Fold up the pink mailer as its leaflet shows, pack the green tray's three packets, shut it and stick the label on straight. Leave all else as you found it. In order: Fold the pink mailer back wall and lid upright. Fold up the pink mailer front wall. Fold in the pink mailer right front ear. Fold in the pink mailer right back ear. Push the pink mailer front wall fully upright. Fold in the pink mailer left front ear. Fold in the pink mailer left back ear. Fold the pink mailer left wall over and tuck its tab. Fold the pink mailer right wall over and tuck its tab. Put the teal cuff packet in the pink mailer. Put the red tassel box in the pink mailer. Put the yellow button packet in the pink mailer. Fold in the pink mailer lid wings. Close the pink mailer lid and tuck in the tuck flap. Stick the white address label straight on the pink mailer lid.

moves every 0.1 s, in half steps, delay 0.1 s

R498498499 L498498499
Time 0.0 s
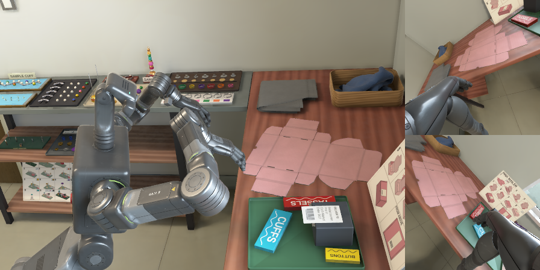C531 R493727567500600500599500514096t515488623i521606624m504606625r487607622l472604602e480686485 L467739656500600500401500486096t515512623i521394624m504394625r488393622l472396602e405739701

R497492497 L497492497e493488502
R497478497501500498500e499496502 L497478497501500498500e482466506
R494462498e496486502 L494460498e474442506
R494448498e493474502 L495448496e473430503
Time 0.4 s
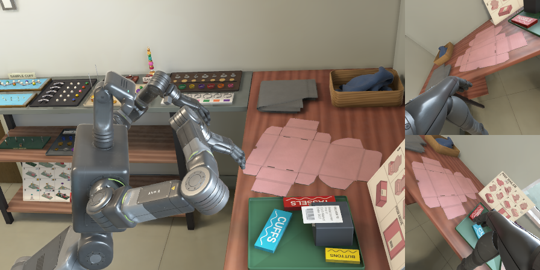C531 R493725567500600500599500514096t515488623i521606624m504606625r487607622l472604602e480685485 L467737656500600500401500486096t515512623i521394624m504394625r488393622l472396602e404736702

R495440496e487462502 L497438497e480428501
R497442497e486460501 L500440497498500499500e486436498
R500448497e486460501 L500446497e489444498
R501458498e489464501 L500456497e490452497
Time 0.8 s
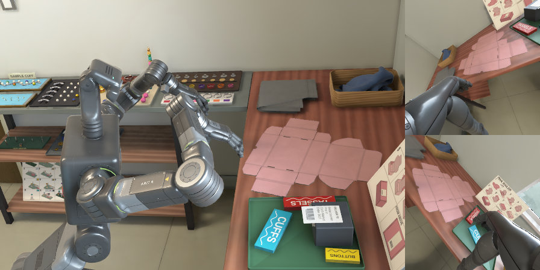C531 R492712567500600500599500514096t515488623i521606624m504606625r487607622l472604602e478678485 L467724656501600500401501485096t515512623i521394624m504394625r488393622l472396602e400721702

R501458498e489464501 L500456497e493454496
R500456497e489462501 L500456497e493454496
R498456496e490462499 L500456497e493454496
R500460497e490464499 L500460497e493456496
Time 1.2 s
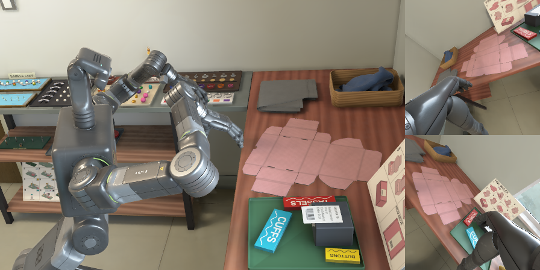C531 R492704567500600500599500514096t515488623i521606624m504606625r487607622l472604602e475670485 L467716656501600500401501485096t515512623i521394624m504394625r488393622l472396602e398712701

R501462498e492466501 L500460497502500501500e494456498
R501466498e492466501 L501462498e493456496
R500474497e494472500 L501472498e486458498
R501486496500500500500e497486500 Le487474500
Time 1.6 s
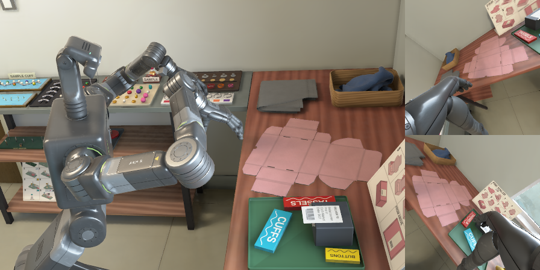C531 R493696567500600500599500514096t515488623i521606624m504606625r487607622l472604602e473663485 L467708656500600500401500486096t515512623i521394624m504394625r488393622l472396602e397703701

Re500500500
R500500497
R501496498500500500500
L500494497500500500500
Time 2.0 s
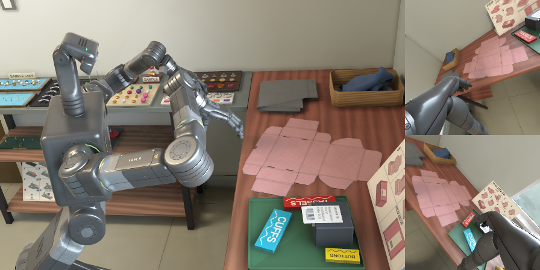C531 R493696567500600500599500514096t515488623i521606624m504606625r487607622l472604602e473662485 L467708656500600500401500485096t515512623i521394624m504394625r488393622l472396602e395700701

R497496497
B500501499
B502507496
B505517491
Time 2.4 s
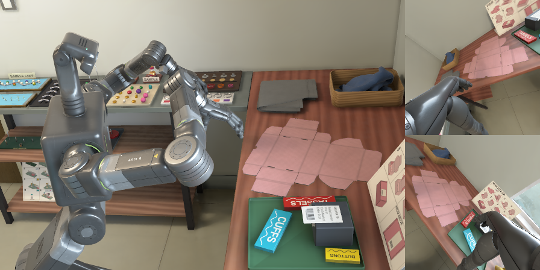C531 R493696567500600500599500514096t515488623i521606624m504606625r487607622l472604602e473662485 L467708656500600500401500486096t515512623i521394624m504394625r488393622l472396602e396700701

B508527485
B510535479
B513543475
B515550471
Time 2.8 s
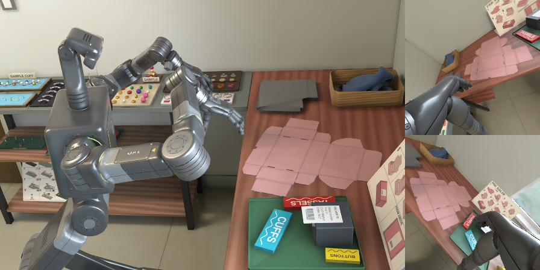C531 R494696574500600500600500509096t515488623i521606624m504606625r487607622l472604602e471662492 L474708664500600500400500491096t515512623i521394624m504394625r488393622l472396602e403700711

B516555468
B518558466
B519560465
B519561464
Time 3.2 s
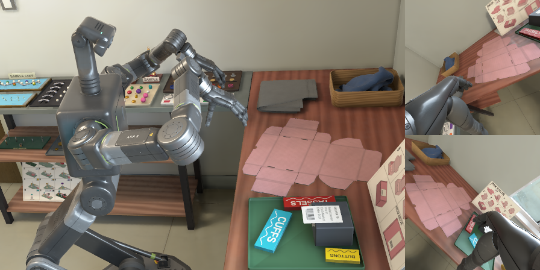C531 R499696588500600500600500500096t515488623i521606624m504606625r487607622l472604602e468662508 L487708680500600500400500500096t515512623i521394624m504394625r488393622l472396602e420700732

B518559465
B517556467
B515551471
B514546473
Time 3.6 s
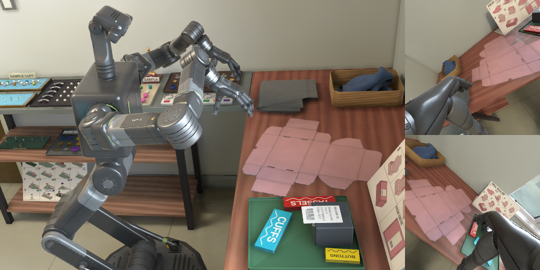C531 R505696602500600500599500489096t515488623i521606624m504606625r487607622l472604602e466662525 L503708695500600500401500510096t515512623i521394624m504394625r488393622l472396602e442700753

B511538478
B508529483
B506519488
B503510494
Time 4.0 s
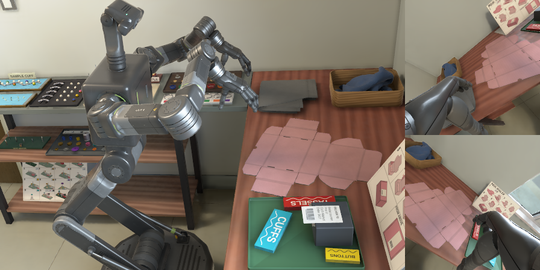C531 R510696610500600500599500483096t515488623i521606624m504606625r487607622l472604602e466662537 L513708703500600500401500516096t515512623i521394624m504394625r488393622l472396602e458700766

hold
hold
hold
hold
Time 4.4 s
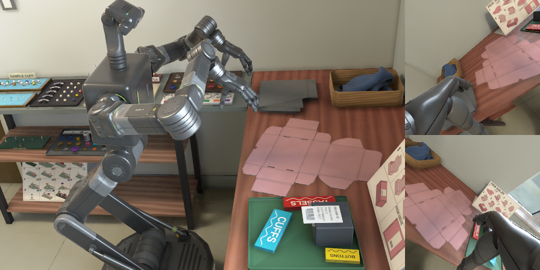C531 R510696610500600500598500483096t515488623i521606624m504606625r487607622l472604602e466662539 L513708703500600500401500517096t515512623i521394624m504394625r488393622l472396602e460700768

hold
hold
hold
hold
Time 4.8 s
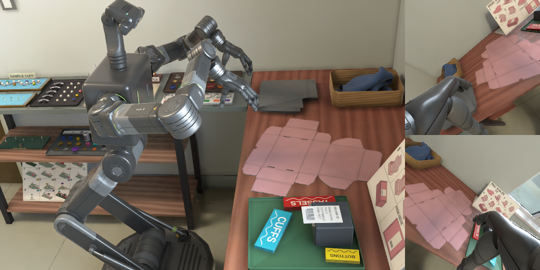C531 R510696611500600500599500483096t515488623i521606624m504606625r487607622l472604602e466662539 L514708704500600500401500517096t515512623i521394624m504394625r488393622l472396602e460700768

hold
L504496498
L514494499498500499500
L530490499495500496500
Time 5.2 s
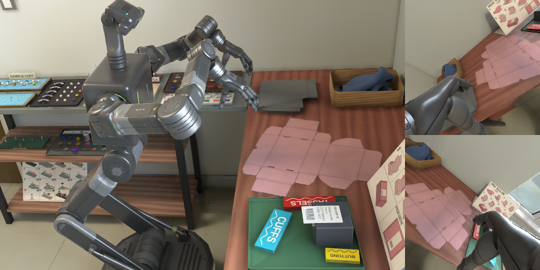C531 R510696611500600500598500483096t515488623i521606624m504606625r487607622l472604602e466662539 L514708703500600500401500517096t515512623i521394624m504394625r488393622l472396602e460700768

L545488499494502495500e517516486
L560486501492502493500e525522480
L574484503491502492500e532526472
L585486505492502491500e539526467
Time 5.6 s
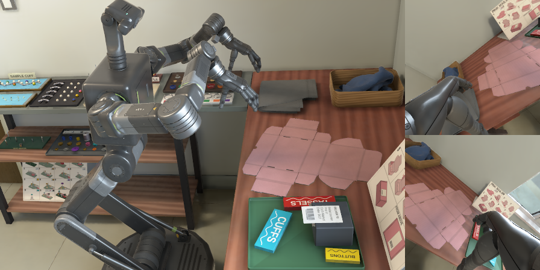C531 R510696611500600500598500483096t515488623i521606624m504606625r487607622l472604602e466661539 L525706704503600495402504518096t515512623i521394624m504394625r488393622l472396602e463703765

L595490506492502491500e542528460
L603500506494502492500e546532453
L607508508495502493500e548530447
L611520506498502493500e549530440
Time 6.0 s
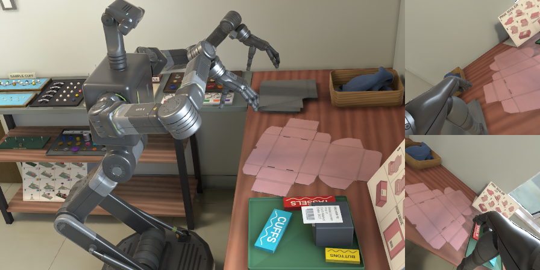C531 R510696611500600500598500483096t515488623i521606624m504606625r487607622l472604602e466661539 L545705705508599490402510519096t515512623i521394624m504394625r488393622l472396602e472708757

L607530502501502496500e550526435
L603542497504504498500e550522430
L595556487507506501500e548520425
L588566481511508502500e544516422
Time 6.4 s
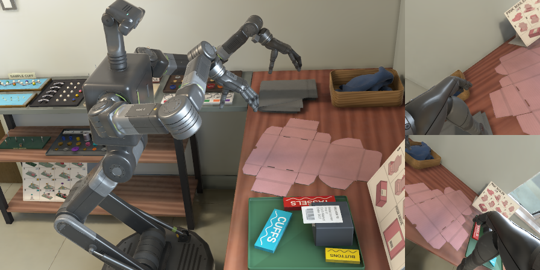C531 R510696611500600500598500483096t515488623i521606624m504606625r487607622l472604602e466662539 L567712705508599490403510522096t515512623i521394624m504394625r488393622l472396602e482714744

L576572473515512505500e541512422
L565578464516514506500e537508421
L552578458518514507500e532504422
L539576455519516508500e527500426
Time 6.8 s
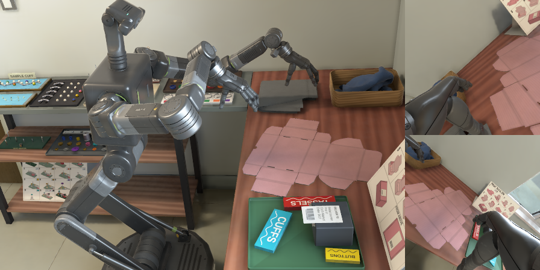C531 R510696611500600500598500483096t515488623i521606624m504606625r487607622l472604602e466662539 L581726701504600497405505530096t515512623i521394624m504394625r488393622l472396602e491716728

L529572454519518508500e523498433
L519566453518518507500e518498439
L512556458516516506500e514498446
L506546463513514506500e511496454
